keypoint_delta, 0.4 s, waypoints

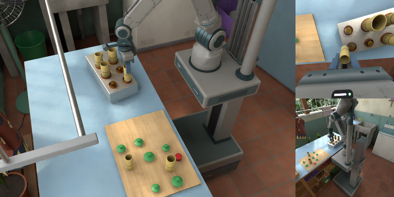R -99 909 1025, 1 100 -1, -34 1 94, 32. Base. Camera 1896, 0 74 67, 100 0 0

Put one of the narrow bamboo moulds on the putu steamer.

R458493593489501532511500472 B500500500
